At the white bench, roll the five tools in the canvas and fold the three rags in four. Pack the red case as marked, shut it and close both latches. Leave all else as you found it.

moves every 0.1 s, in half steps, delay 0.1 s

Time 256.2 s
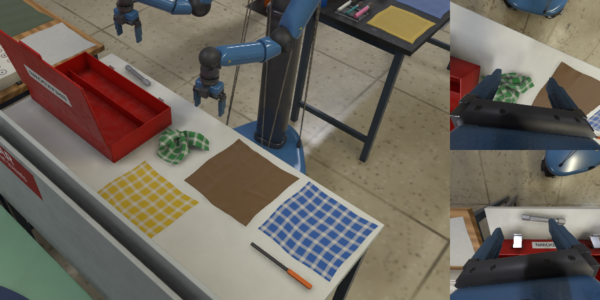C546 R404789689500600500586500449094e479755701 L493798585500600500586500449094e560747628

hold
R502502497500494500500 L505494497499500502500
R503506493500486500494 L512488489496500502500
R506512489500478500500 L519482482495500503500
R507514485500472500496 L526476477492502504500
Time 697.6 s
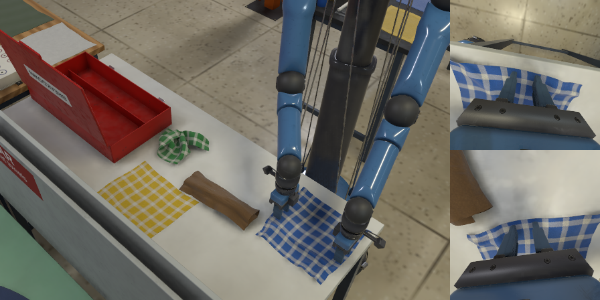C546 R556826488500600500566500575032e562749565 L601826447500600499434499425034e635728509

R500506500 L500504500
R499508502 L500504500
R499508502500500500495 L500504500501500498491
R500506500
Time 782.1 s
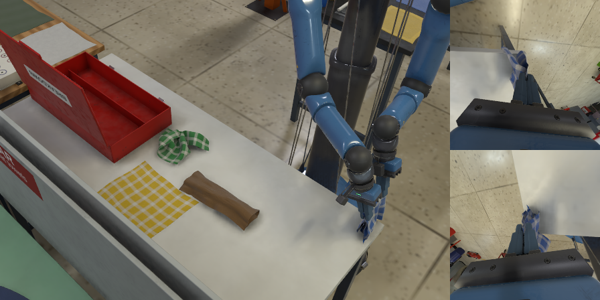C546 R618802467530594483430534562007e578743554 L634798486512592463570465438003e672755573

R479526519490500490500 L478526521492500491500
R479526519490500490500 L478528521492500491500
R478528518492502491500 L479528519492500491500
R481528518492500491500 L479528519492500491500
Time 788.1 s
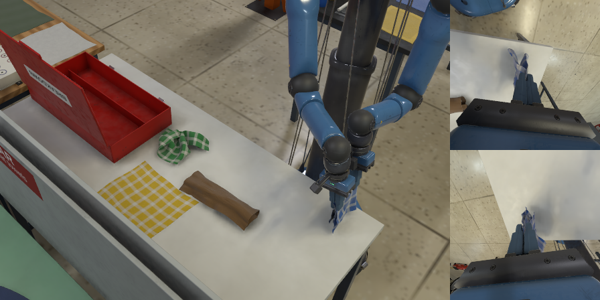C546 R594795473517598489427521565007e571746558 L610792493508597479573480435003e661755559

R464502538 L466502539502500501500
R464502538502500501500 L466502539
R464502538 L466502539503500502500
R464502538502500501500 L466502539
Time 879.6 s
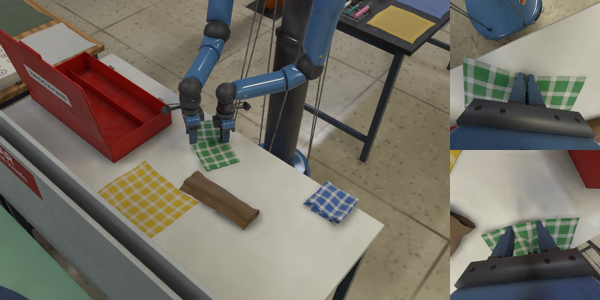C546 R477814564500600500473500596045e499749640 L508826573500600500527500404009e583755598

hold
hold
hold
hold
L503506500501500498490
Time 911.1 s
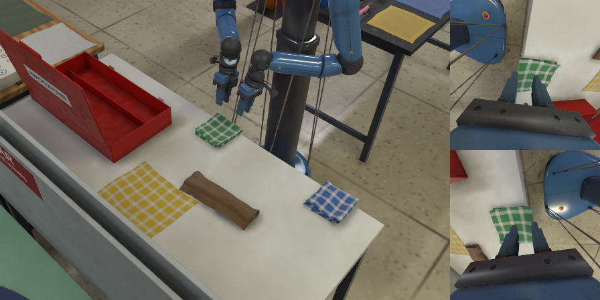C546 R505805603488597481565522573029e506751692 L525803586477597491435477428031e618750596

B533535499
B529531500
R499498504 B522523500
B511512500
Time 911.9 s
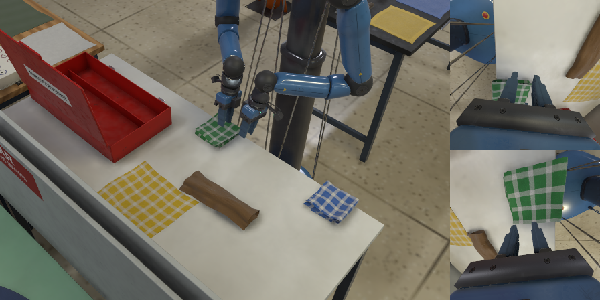C546 R507806576488598482565522573029e508751667 L527803560476597491434478428031e620750572

hold
hold
hold
hold
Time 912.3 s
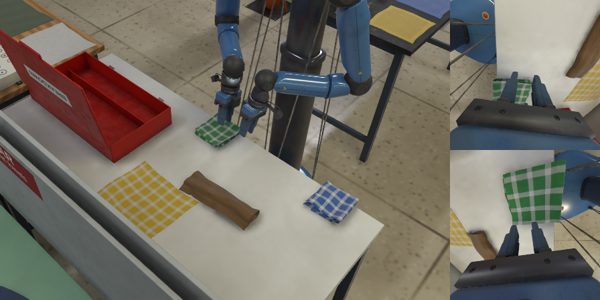C546 R507806576488598482565522573029e508751667 L527803559476597492434478428031e620750572

hold
hold
R483486489498500503503 L488486483497500500500
R466470473496500505506 L476474463493500502504
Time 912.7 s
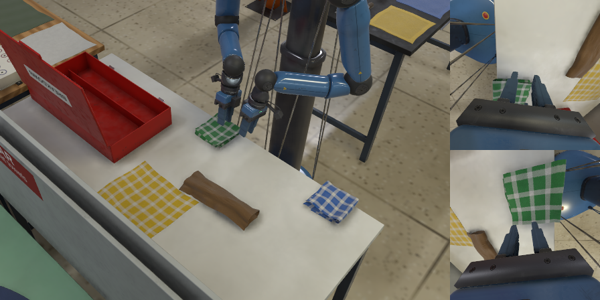C546 R507805577488597481565522573029e508751667 L527803560476597491434478428031e620750572

R452456461494502508500 L464462448491498505500
R443448457493502509510 L459454439488498506508
R438444456491500511500 L456450439486498504500
R437444457491500511503 L456450439486498504504
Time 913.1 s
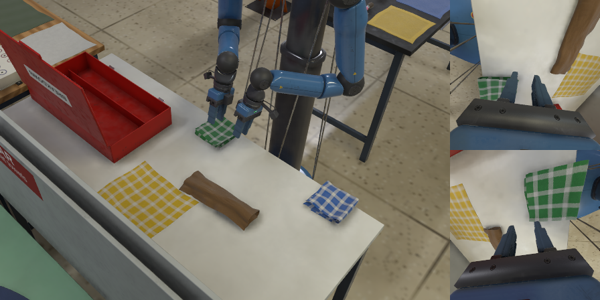C546 R497796569483596477564529571039e511753661 L520795549474595485436471429038e613752573

R438444458491502511500 L455450438488498506500
R438446456494502511500 L456450437489498504500
R440448450 L456452437492498501500
R442452448 L453454437497498498500
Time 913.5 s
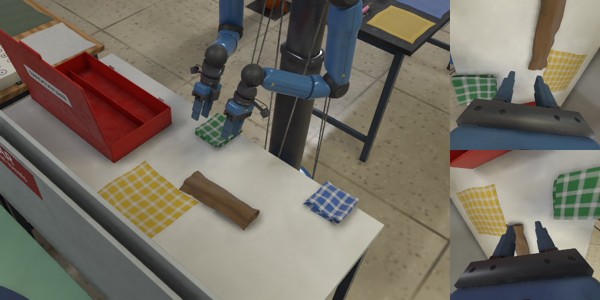C546 R483784559475593471562538569042e512754651 L510784536471592476438462431042e600754572

R442454448 L452454438
R440454450501500498500 L451452440500498497500
R442452451 L452452441500498497500
R445452451501500498500 L454452443500500497500
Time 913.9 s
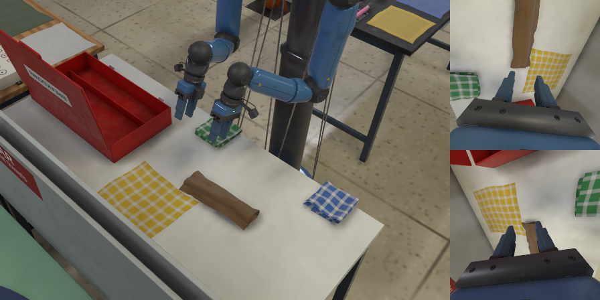C546 R470773548475593472562538569042e507754632 L499773521473593474438463431042e581754565

R443452449503500500500 L453452440500500497500
R443452449503500500500 L453454440501498496500
R443454449501500498500 L453454440
R442454448502500497500 L452454438500500497500
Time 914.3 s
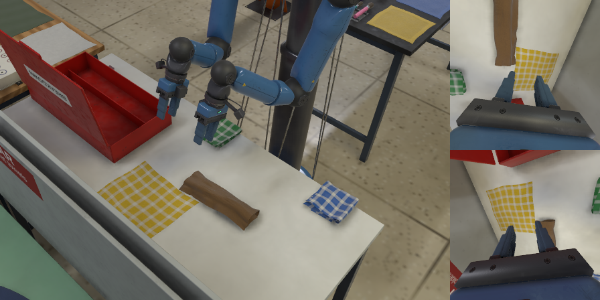C546 R457763537476593473562536570042e498750614 L489763508475594475437465430042e563750555

R443460447507500495500 L451460440503500493500
R442468444509500492500 L448468440509500489500
R441476443512500489500 L446474439513500487500
R441478443514500488500 L446476439514498488500
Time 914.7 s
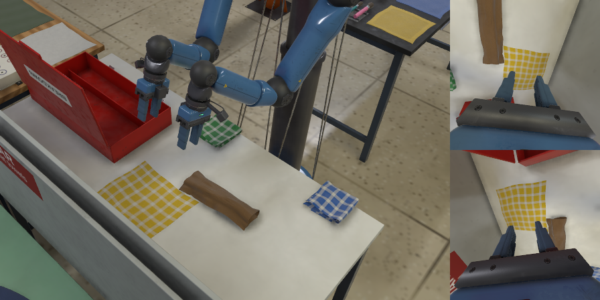C546 R444754525481596478564529571042e487740597 L477754495481596478435471429042e547740543

R446478446514500488500 L448478443514500488500
R452480451513500487500 L453480447513500490500
R461484459510500490500 L462484457509500492500
R472486470507500495500 L472488470507500495500
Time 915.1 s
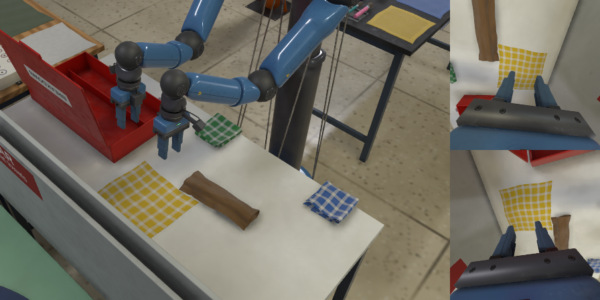C546 R432750512490599489566514574042e475723582 L466750481490599489434486427042e533722529

R486490486502500497500 L486492486504500498500
hold
hold
hold
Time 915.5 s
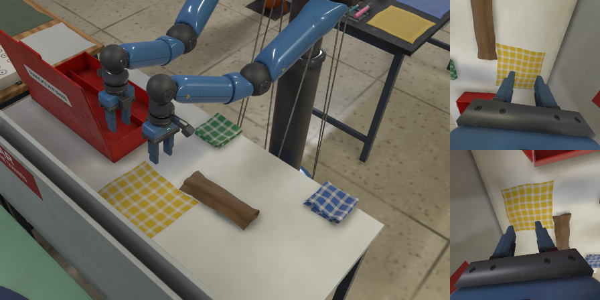C546 R427748508494600493566510574042e471715577 L462748477493600493433490426042e528714525

hold
hold
R501502498
L501500498
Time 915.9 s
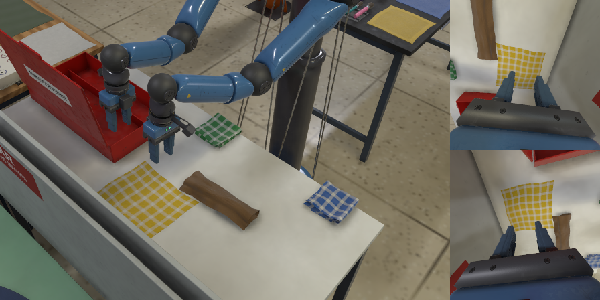C546 R428748508493599492566510574042e471716577 L462748477493599493433490426042e528714525

hold
R500498500
hold
hold
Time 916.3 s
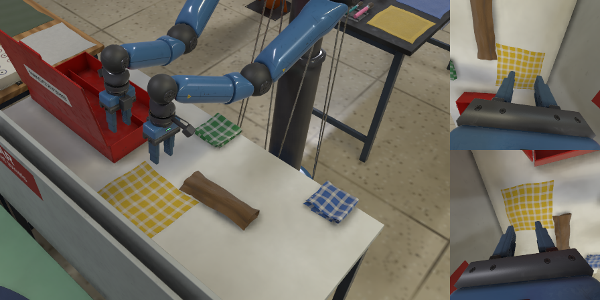C546 R428748508493599492566510574042e471715577 L462748477493599493433490426042e528714525

R500502500 L500502500
R500508500e500508500 L500508500e499508502
R502518501e500520500 L502518501e499518502
R502528501e500530500 L502528501e499528502
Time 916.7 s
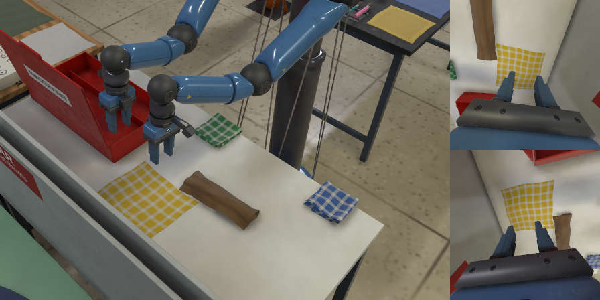C546 R427749508493599492566510574042e471716577 L462749477493599493433490426042e528715525

R500534500e500536500 L500536500e499534502
R500542500e500540500 L500544500e499540502
R500548500e502542501 L500546500e500542503
R500542500e500540500 L500542500e499540502
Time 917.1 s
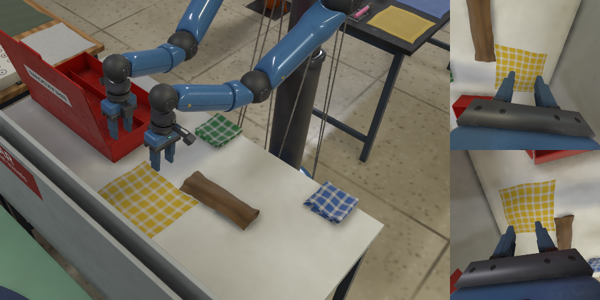C546 R428757508493599492566510574042e471724577 L462757477493599493433490426042e529723525

R500540500e500540500 L500540500e499540502
R502538501e500540500 L502538501e499540502
R502536501e500538500 L502536501e499538502
R500534500e500536500 L500534500e497536500
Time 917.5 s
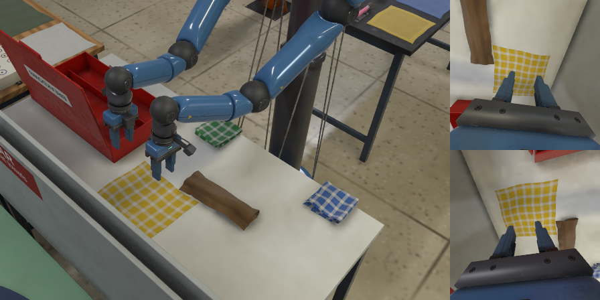C546 R428767508494599492566510574042e471733577 L462767477493599493433490426042e529732526

R500538500e500538500 L500536500e497536500
R500538500e500538500 L500536500e497536500
R500536500e500538500 L500536500e497536500
R502536501e500538500 L500538500e499538502
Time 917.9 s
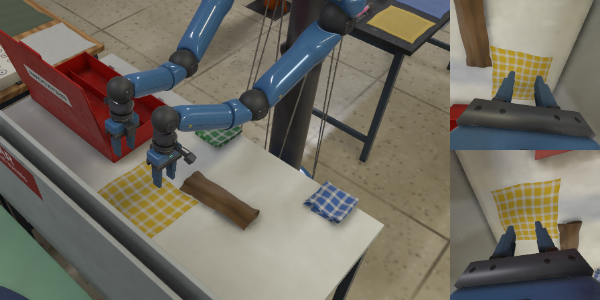C546 R428776508494599492566510574042e471741577 L462775477493599493433490426042e529740525

R502536501e500538500 L502538501e499538502
R500536500e500538500 L502536501e499538502
R500536500e498538499 L500534500e497538500
R500536500e500540500 L500536500e497538500
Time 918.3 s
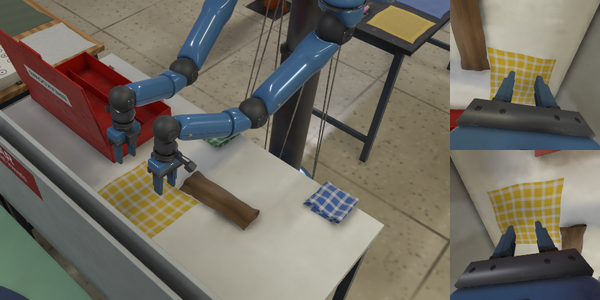C546 R428784508493599492566510574042e471750577 L462784477493599493433490426042e529749526

R500538500e500540500 L500538500e499540502
R500538500e500540500 L502540501e499540502
R502540501e500540500 L502540501e499540502
R502538501e500538500 L500538500e499538502
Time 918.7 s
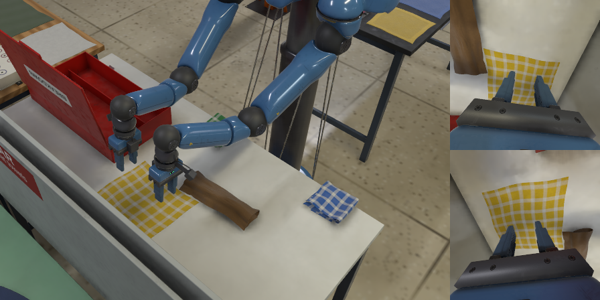C546 R428793508493599492566510574042e471759577 L462793477493599493433490426042e529758525

R502536501e500538500 L500536500e497536500
R500536500e500538500 L500536500e497536500
R500538500e500538500 L502536501e499538502
R500534500e500536500 L502534501e499536502
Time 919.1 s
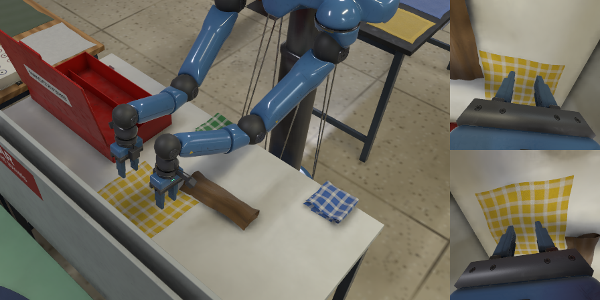C546 R428801508493599492566510574042e471767577 L462801477493599493433490426042e529766525

R500528500e498534499 L500528500e497534500
R500520500e498530496 L500520500e496528499
R500510503e498516499 L500510500e497516500
hold
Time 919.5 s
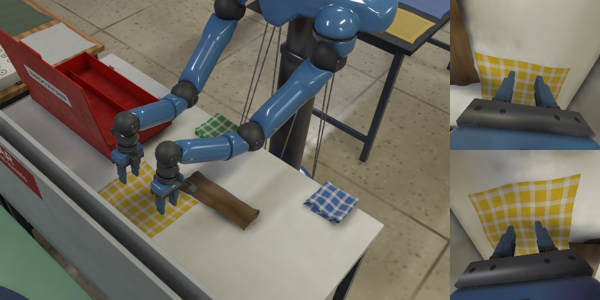C546 R428808508493599492566510574042e471775577 L462808477493599493433490426042e528774525

R502500501
hold
hold
hold
